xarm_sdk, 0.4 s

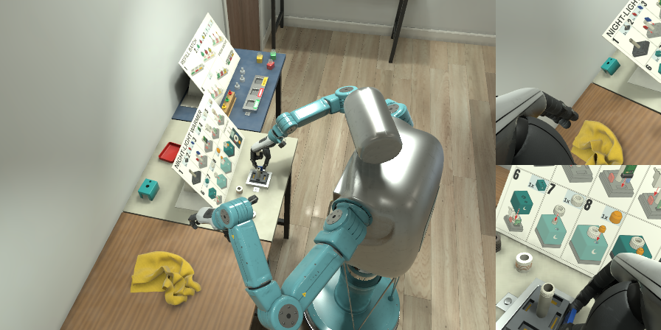R 514 -72 50, -16 34 -93, 96 26 -7, 7, tips 14 31 124, 15 62 125, 6 45 64. L 409 402 321, 0 0 -100, -100 0 0, 96, tips 15 12 123, 21 -106 124, 4 -106 125. Base. Camera -52 892 1419, 35 -53 -77, -87 -49 -6
right.set_servo_cartesian([514.3, -72.4, 49.6, -175.9, -21.6, 103.6])
right.set_gripper_position(65)
right.move_thumb(13.9, 31.1, 124.0)
right.move_index(15.3, 61.9, 125.2)
right.move_middle(6.5, 44.9, 63.7)
left.set_servo_cartesian([409.5, 401.9, 320.8, 180.0, 0.0, -90.0])
left.set_gripper_position(850)
left.move_thumb(15.2, 12.0, 123.1)
left.move_index(21.2, -105.7, 124.2)
left.move_middle(4.1, -106.2, 125.3)
base.move(0.0, 0.0, 0.0)

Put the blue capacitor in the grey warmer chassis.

right.set_servo_cartesian([511.0, -70.8, 47.1, -180.1, -17.3, 105.0])
right.set_gripper_position(0)
right.move_thumb(14.9, 37.1, 122.4)
right.move_index(16.2, 55.5, 123.5)
right.move_middle(6.5, 45.0, 63.6)
left.set_servo_cartesian([409.4, 402.0, 320.8, 180.0, 0.0, -90.0])
base.move(0.2, 0.0, 0.0)
